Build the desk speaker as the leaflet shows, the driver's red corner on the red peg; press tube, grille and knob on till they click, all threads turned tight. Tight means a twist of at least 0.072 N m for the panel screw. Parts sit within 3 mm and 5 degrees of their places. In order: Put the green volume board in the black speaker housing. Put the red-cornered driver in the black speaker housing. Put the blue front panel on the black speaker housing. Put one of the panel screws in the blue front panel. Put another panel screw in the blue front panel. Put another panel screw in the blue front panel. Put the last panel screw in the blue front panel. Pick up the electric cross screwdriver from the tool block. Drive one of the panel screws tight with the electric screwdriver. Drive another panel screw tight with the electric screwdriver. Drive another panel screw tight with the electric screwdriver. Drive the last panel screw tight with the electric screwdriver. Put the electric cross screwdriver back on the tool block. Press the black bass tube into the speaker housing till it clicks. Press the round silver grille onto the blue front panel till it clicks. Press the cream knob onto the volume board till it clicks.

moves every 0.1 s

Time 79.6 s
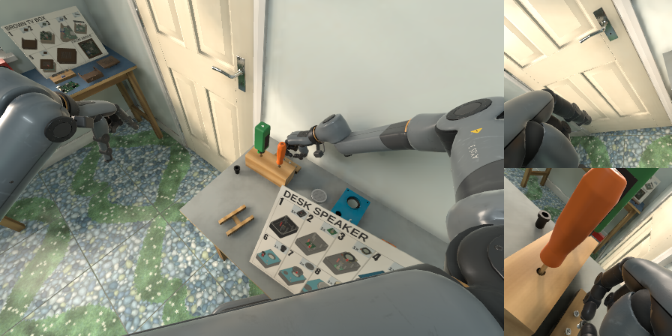C554 R543666382500600500418500557000t518535608i525554609m506544566r487541559e593561310 L417599347500600499484499401068t517512622i529399625m506456575r487460566e381585246 E489554

R541493463
R541493464500501500500
R543494465500506500500
R544495466499510501500
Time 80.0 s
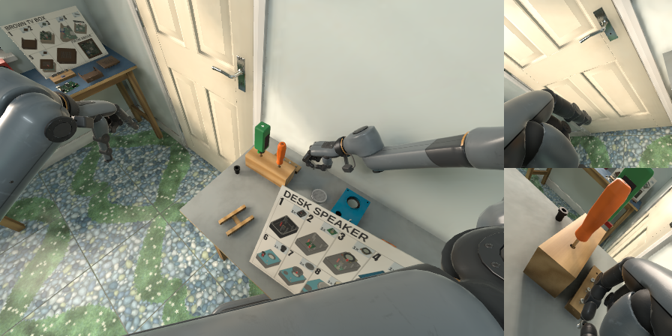C554 R560662366500600501420500560000t518535608i525554609m506544566r487541559e609554296 L417599347500600499484499401068t517512622i529399625m506456575r487460566e381585245 E489554

R545496467499512501500
R545497469500513500500
R540500472500512500500
R534503475500510500500
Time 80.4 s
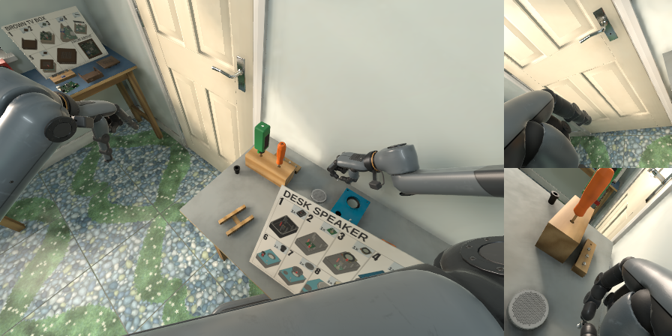C554 R579661353500600500432500574000t518535608i525554609m506544566r487541559e619551279 L417599347500600499484499401068t517512622i529399625m506456575r487460566e381585246 E489554

R525508482500507500500
R518511487500505500500
R509508494
R503504498
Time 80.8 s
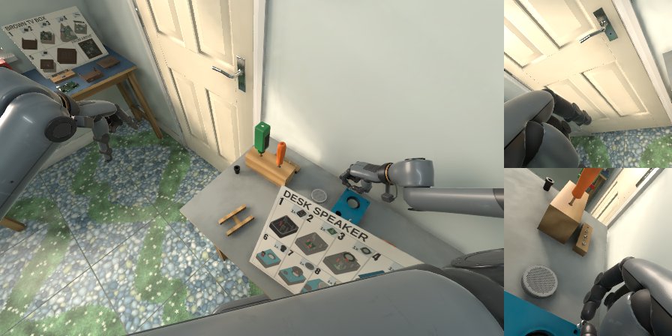C554 R587664347499600500438499579000t518535608i525554609m506544566r487541559e621553271 L417599347500600499484499401068t517512622i529399625m506456575r487460566e381585246 E489554

hold
hold
R500502501500500499500
R501505502499499499500
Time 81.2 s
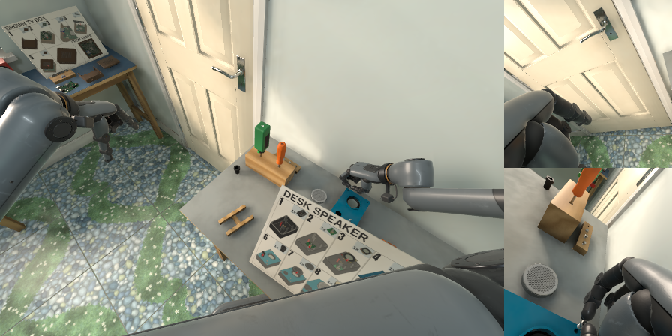C554 R587665347500600500438500579000t518535608i525554609m506544566r487541559e621553271 L417599347500600499484499401068t517512622i529399625m506456575r487460566e381585246 E489554

R501507503
R501507504500500500500
R500506502
R500503500
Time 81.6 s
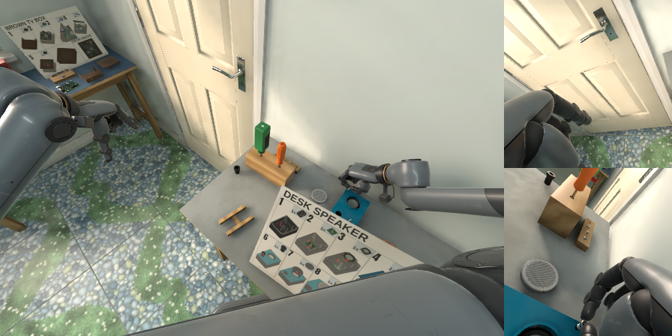C554 R587668348500600500438500578000t518535608i525554609m506544566r487541559e620555273 L417599347500600499484499401068t517512622i529399625m506456575r487460566e381585245 E489554

R500502500
R500503500
R500504500
R500503500
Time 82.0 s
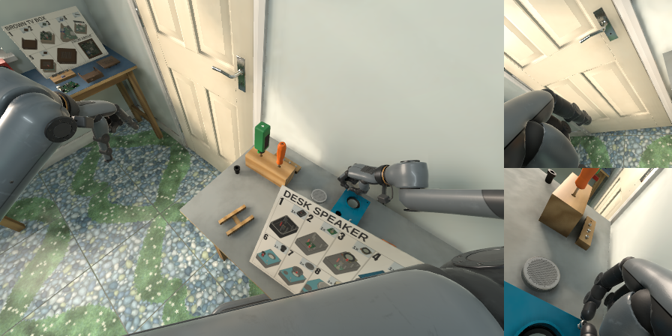C554 R587669349500600500438500578000t518535608i525554609m506544566r487541559e620557273 L417599347500600499484499401068t517512622i529399625m506456575r487460566e381585246 E489554

Rt500505498i500496498m500501499r500501499
hold
hold
R500500500t500502499i500498499
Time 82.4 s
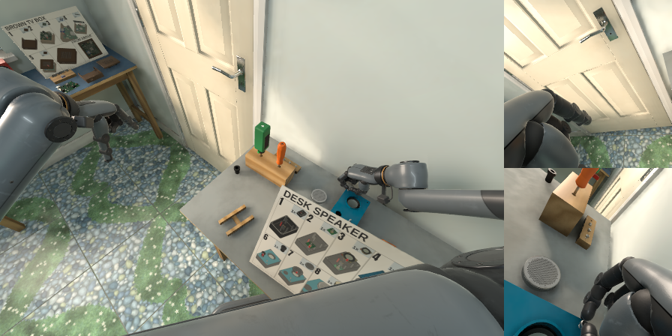C554 R587669349500600500438500578000t517535608i525554609m506544566r487541559e620557273 L417599347500600499484499401068t517512622i529399625m506456575r487460566e381585246 E489554

Rt501500500i500499500m500499501r500499501
Rt500499500i500501500
Rt500498500i500502500
Rt500497500i500503500
Rt500495500i501507500m500500503r500500502
Rt500498500m500500505r500499505
Rm500500506r500499506
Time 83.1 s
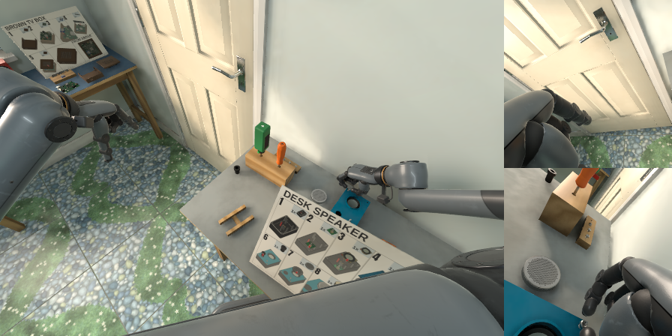C554 R587669349500600500438500578005t517531608i525560609m506544569r487541561e620557273 L417599347500600499484499401068t517512622i529399625m506456575r487460566e381585246 E489554

Rm500500505
Rr500500503
Rm500500502
hold
hold
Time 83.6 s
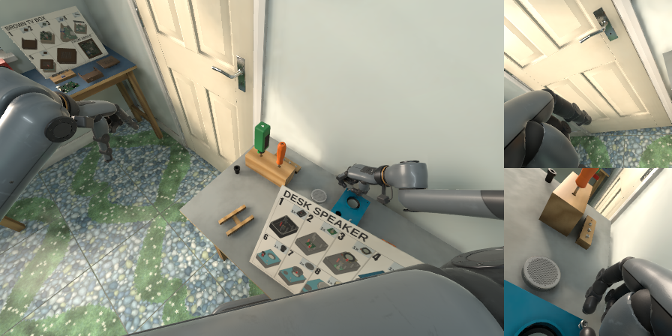C554 R587669349500600500438500578005t517531608i525562609m506544574r487540566e620557273 L417599347500600499484499401068t517512622i529399625m506456575r487460566e381585246 E489554

R500498500
R500496500
R500495500
R500493500
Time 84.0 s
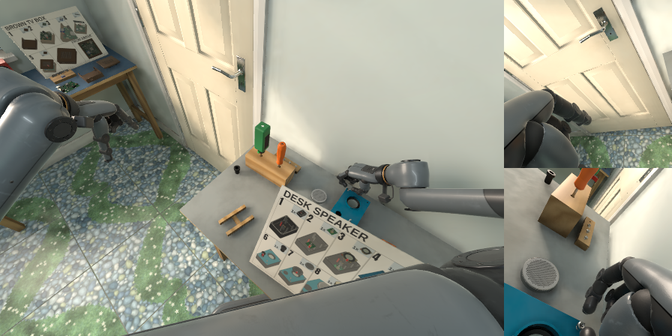C554 R587668349500600500438500578005t517531608i525562609m506544575r487540566e620556273 L417599347500600499484499401068t517512622i529399625m506456575r487460566e381585246 E489554

R500491500
R500492500
R500496499
hold
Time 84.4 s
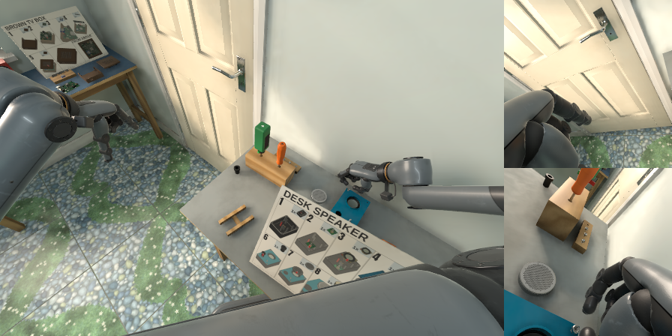C554 R587665349500600500438500578005t517531608i525562609m506544575r487540566e621553273 L417599347500600499484499401068t517512622i529399625m506456575r487460566e381585246 E489554

hold
hold
R489493507500498500500t500499500
R477487514500495500500
R464489523500493500500
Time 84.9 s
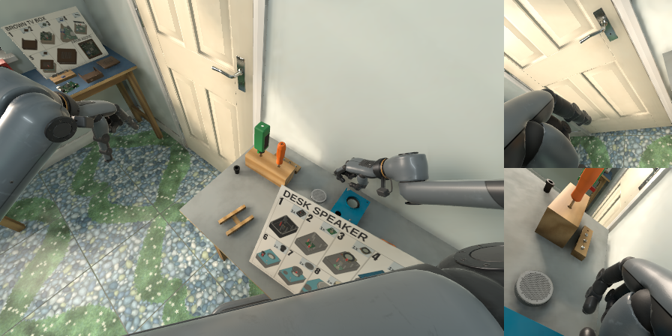C554 R582663352500600500435500576005t517531608i525562609m506544575r487540566e619551277 L417599347500600499484500401068t517512622i529399625m506456575r487460566e381585246 E489554

R456497527500491500500
R452501531500490500500
R454503532500490500500
R455505534500493501500
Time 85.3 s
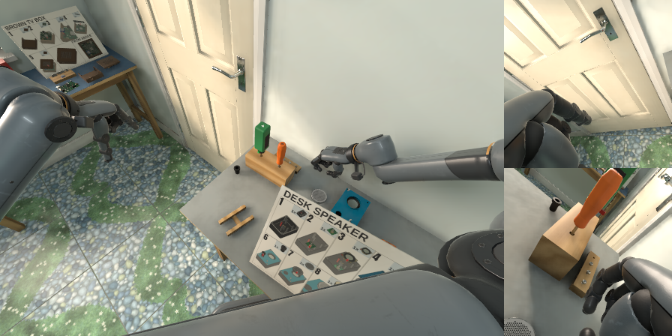C554 R564663364500600500425500566006t517530608i525562609m506544575r487540566e611553293 L417599347500600499484499401068t517512622i529399625m506456575r487460566e381585245 E489554

R456507535500496500500
R457509536
R459510536
R463512533
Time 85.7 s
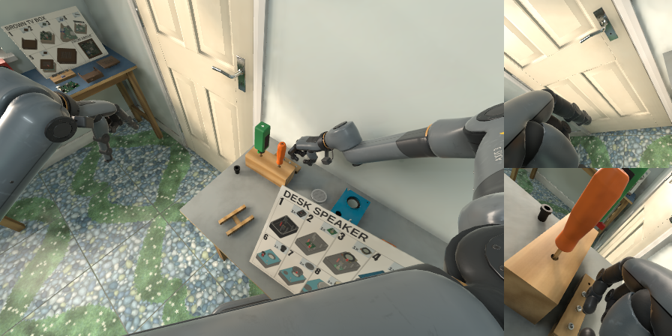C554 R546667380500600499423501564006t517530608i525562609m506544575r487540566e595560308 L417599347500600499484499401068t517512622i529399625m506456575r487460566e381585246 E489554

R469512528
R476512521
R483511514
R492508507
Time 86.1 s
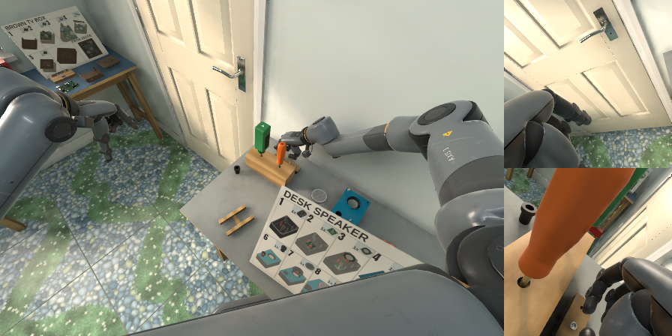C554 R535672390500600499423501564006t517530608i525562609m506544575r487540566e582567315 L417599347500600499484499401068t517512622i529399625m506456575r487460566e381585245 E489554

R498503502
hold
hold
hold
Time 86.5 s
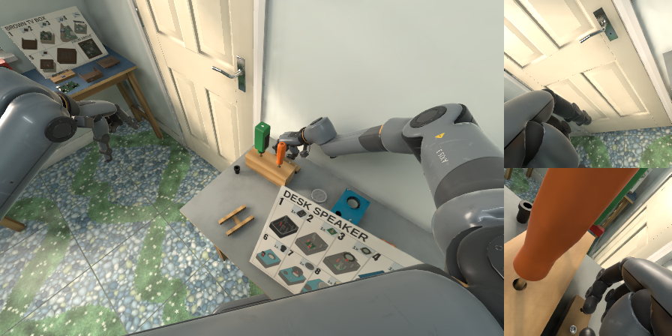C554 R534673390500600500423500564006t517530608i525562609m506544575r487540566e581568315 L417599347500600499484499401068t517512622i529399625m506456575r487460566e381585246 E489554

hold
R500507499500500501500
R500513498
R500513498
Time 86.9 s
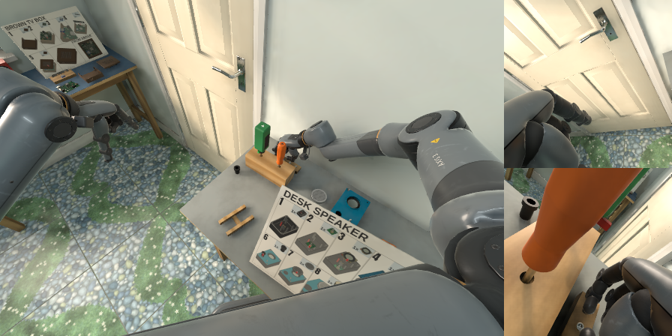C554 R534676390499600500423500564006t517530608i525562609m506544575r487540566e581571315 L417599347500600499484499401068t517512622i529399625m506456575r487460566e381585246 E489554

R501510499
hold
R500502500
hold
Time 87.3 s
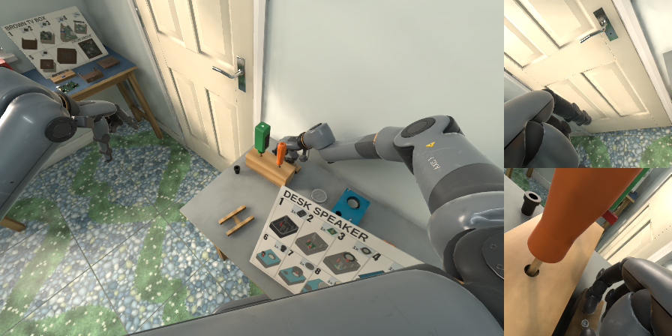C554 R534678390499600500423500564005t517531608i525562609m506544575r487540566e580573314 L417599347500600499484499401068t517512622i529399625m506456575r487460566e381585246 E489554

hold
hold
Rt500502500i500497499
Rt500505500i499494499
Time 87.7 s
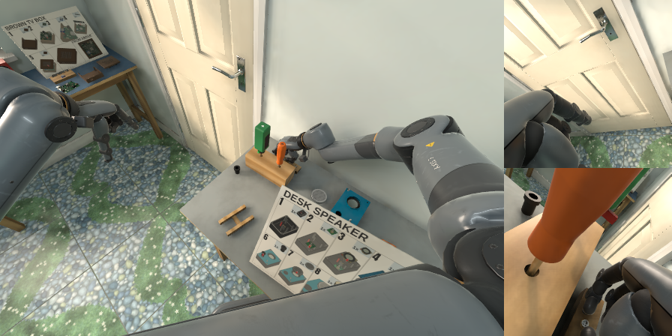C554 R534678390500600500423500564003t517532607i525560609m506544575r487540566e579573314 L417599347500600499484499401068t517512622i529399625m506456575r487460566e381585246 E489554

hold
Rt500503500i499495500
Rt500502500i499496500
Rt500499500i500500499
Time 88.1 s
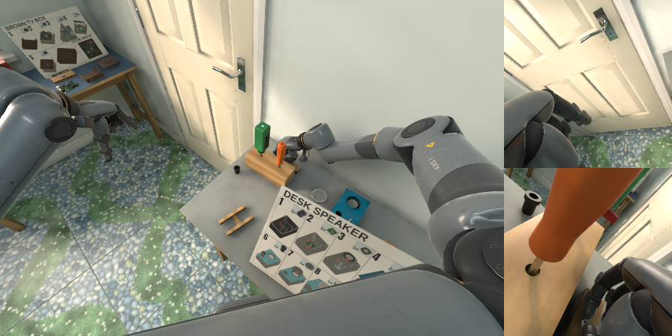C554 R534678390499600500423500564000t517535608i525555609m506544575r487540566e580573314 L417599347500600499484499401068t517512622i529399625m506456575r487460566e381585246 E489554

Rt501501499i500498498m500500499r500500499
Rt501502498m500500497r500500497
Rt501503499i500496499
Rm500500497r500500497
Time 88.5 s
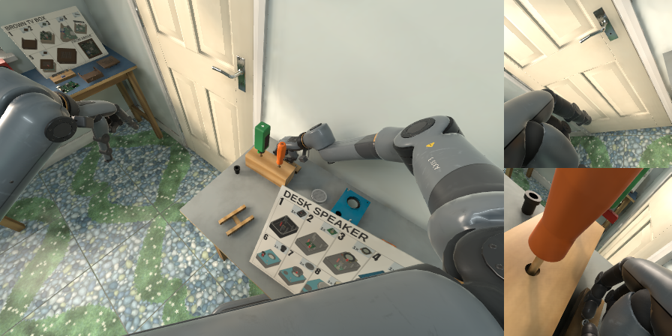C554 R534678390499600500423500564000t517535607i525555609m506544572r487540564e580573314 L417599347500600499484499401068t517512622i529399625m506456575r487460566e381585246 E489554

R500500500500500499500m500500497r500500497
Rt501504499i500496498m500500497r500500497
Rm500500497r500500497
hold
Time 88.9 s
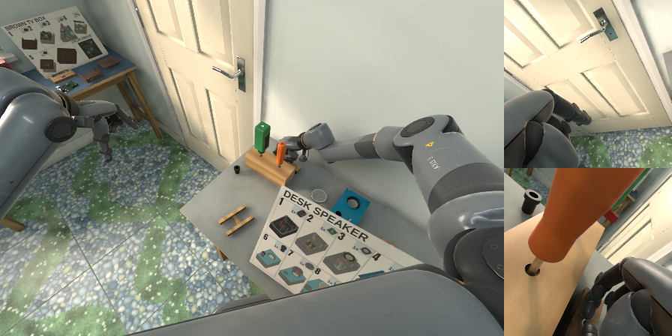C554 R534678390500600500423500564000t517536607i525554609m506544568r487540560e579573314 L417599347500600499484499401068t517512622i529399625m506456575r487460566e381585246 E489554

R500500501m500500497r500501498
R499499502
R499499502
R499499502
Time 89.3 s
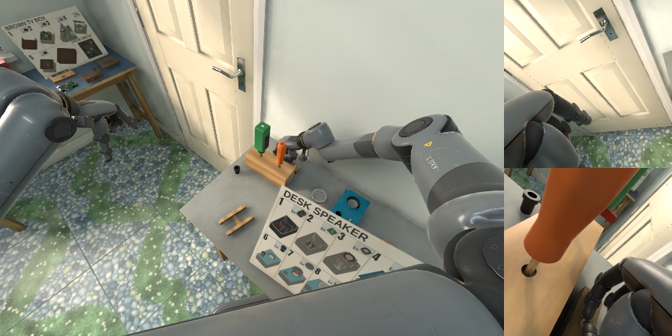C554 R534678390500600500423500564000t517536607i525554609m506544566r487541558e579573315 L417599347500600499484499401068t517512622i529399625m506456575r487460566e381585246 E489554

hold
hold
hold
hold
R500499500
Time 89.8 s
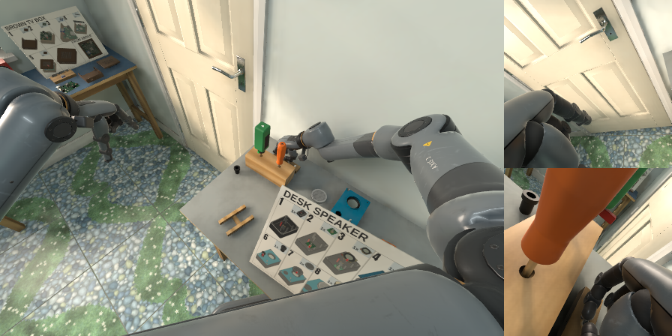C554 R534678391500600500423500564000t517536607i525554609m506544565r487541558e578573315 L417599347500600499484499401068t517512622i529399625m506456575r487460566e381585246 E489554

R500498500
R500497500
R500497500
hold
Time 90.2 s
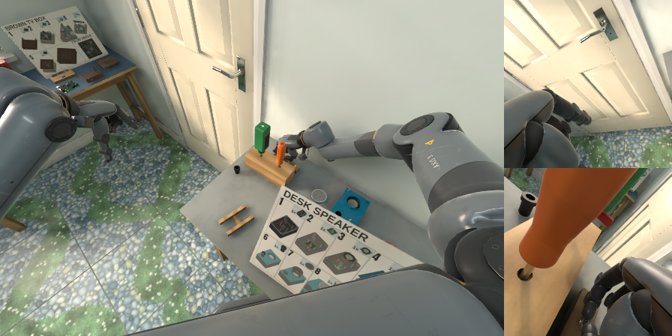C554 R534677391500600500423500564000t517536607i525554609m506544565r487541558e579572315 L417599347500600499484499401068t517512622i529399625m506456575r487460566e381585246 E489554

hold
hold
R500497500
R500495500
R501492500
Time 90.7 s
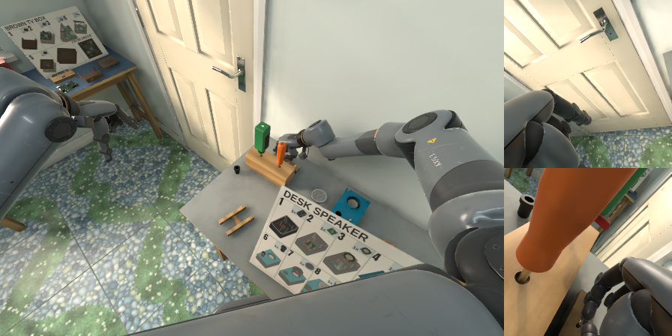C554 R534675391500600500423500564000t517536607i525554609m506544565r487541558e579571315 L417599347500600499484499401068t517512622i529399625m506456575r487460566e381585246 E489554

R502491498
R508485491
R518480483
R530481474
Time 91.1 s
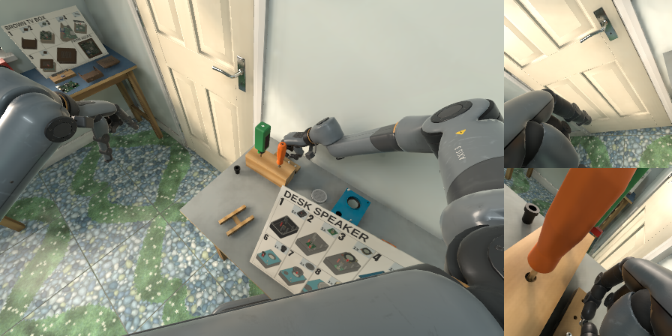C554 R539669385501600500423500564000t517536607i525554609m506544565r487541558e587564313 L417599347500600499484499401068t517512622i529399625m506456575r487460566e381585245 E489554

R538486466
R540490461
R540491459
R536493456500496501500
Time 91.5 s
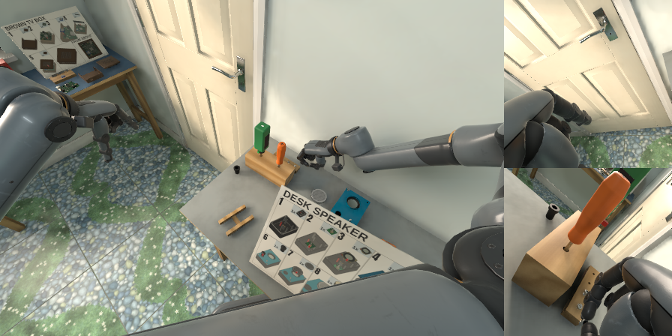C554 R556664369500600501423500563000t517536608i525554609m506544565r487541558e604556301 L417599347500600499484499401068t517512622i529399625m506456575r487460566e381585246 E489554

R532494453500492500500
R527496450499490500500t500503499m500501500r500501500
R523498448499489500500
R522499447499488500500
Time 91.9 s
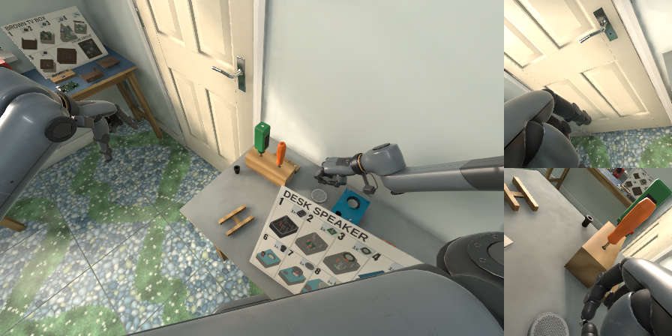C554 R566662347500600501414500551000t517536608i525554609m506545565r487542558e615551285 L417599347500600499484499401068t517512622i529399625m506456575r487460566e381585246 E489554

R521499447499488500500
R521499447499489501500
R521499448499489501500
R519501452499490500500
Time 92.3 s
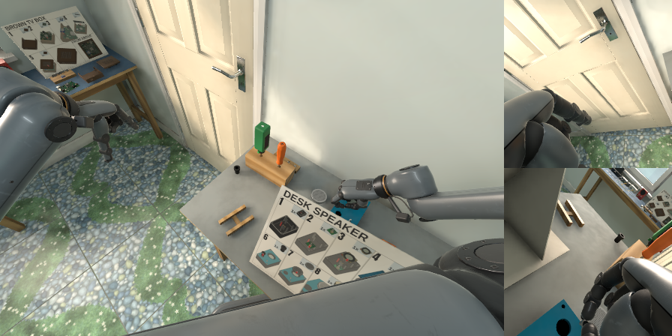C554 R575661325500600501407500536000t517536608i525554609m506545565r487542558e620544273 L417599347500600499484499401068t517512622i529399625m506456575r487460566e381585246 E489554

R516505459499491500500
R512509470500494500500
R508512479500497500500
R504509489
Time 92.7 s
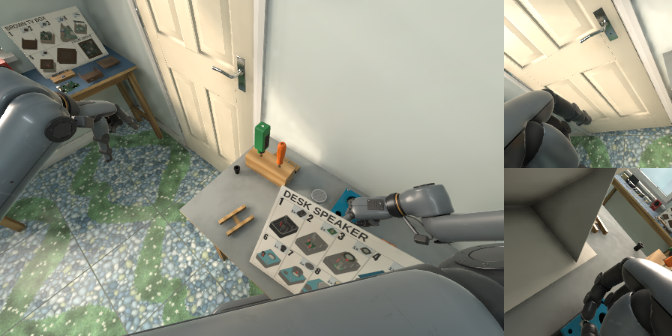C554 R579665313500600501404499529000t517536608i525554609m506545565r487542558e622541269 L417599347500600499484499401068t517512622i529399625m506456575r487460566e381585246 E489554

hold
R500500500499500500500
hold
hold
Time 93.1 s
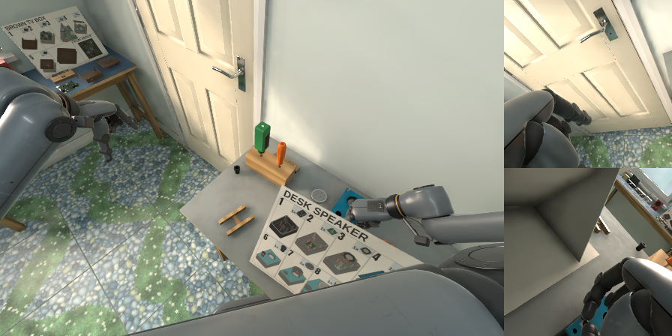C554 R580665313499600500404499529000t517536608i525554609m506545565r487542558e622542269 L417599347500600499484499401068t517512622i529399625m506456575r487460566e381585246 E489554

R500502500498500492500
R499504501496500485500
R498505502495500483500
R499506502495500483500
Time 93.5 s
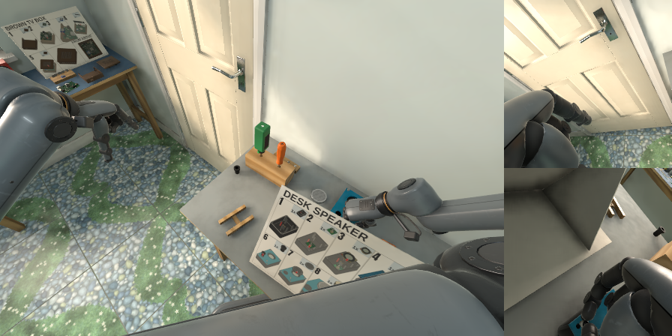C554 R580667313520598494406520528000t517536608i525554609m506545565r487542558e621541272 L417599347500600499484499401068t517512622i529399625m506456575r487460566e381585246 E489554

R500505502497500488500
R501503501498500494500
R500503499
R500503499499500499500
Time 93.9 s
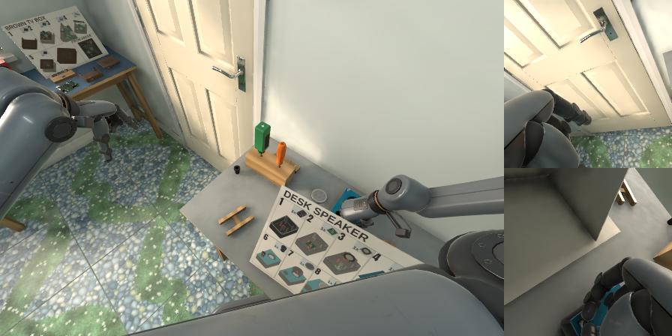C554 R580669313528596492408529527000t517536608i525554609m506545565r487542558e619541277 L417599347500600499484499401068t517512622i529399625m506456575r487460566e381585246 E489554

R500503499
R500503500
hold
R500501500
